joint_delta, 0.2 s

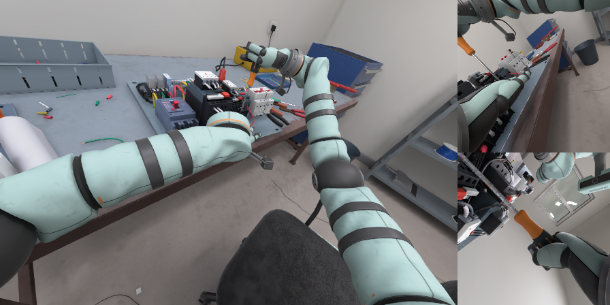R joints 91 57 3 52 154 -94 -114, 770 -301 237, 84 54 6, -55 82 16, 0, tips 31 65 77, 15 33 53, 5 34 54. L joints 120 5 -67 61 64 -60 72, 622 -301 7, 10 -32 -94, -76 58 -28, 25, tips 47 -87 63, 22 -121 81, 3 -129 86. Torso joints 11. Base. Head -28 15. Camera 348 -46 314, 60 -45 -66, -41 -88 24

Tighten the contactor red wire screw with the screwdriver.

R493483530504475487510500t498504496i501505494m501504495 L499500499499499501500500t501500500i500500500m500500500 B500500500 E500501
